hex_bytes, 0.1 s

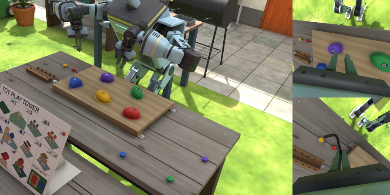R -331 748 1637, 7 100 -4, 96 -6 26, 6. L -74 729 1436, -26 94 23, 71 35 -62, 22. Base. Camera 1684, 5 54 84, 100 -9 0

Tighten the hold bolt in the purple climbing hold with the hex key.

72E83F81174474796AFFF7C86B689D8E37F8806CBB800800800
